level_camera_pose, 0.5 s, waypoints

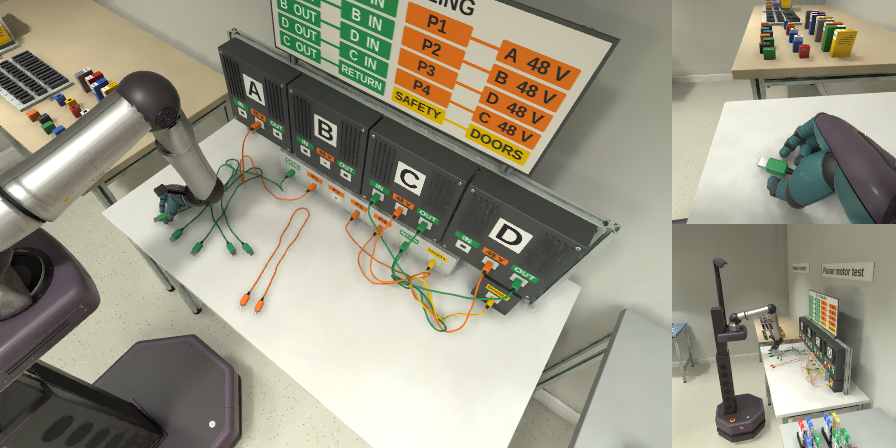R -467 946 666, -51 82 -28, -49 0 87, 15, tips 16 25 124, 15 68 125, 7 43 74, -10 40 66, -21 39 60. Base. Camera 1760, 2 83 56, 100 -3 0
R383736416449582472451500587015t500500500i500500500m500500500r500500500l500500500 B500500500

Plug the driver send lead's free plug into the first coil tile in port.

R383737416449582472451500587002t499509500i500491501l501500499
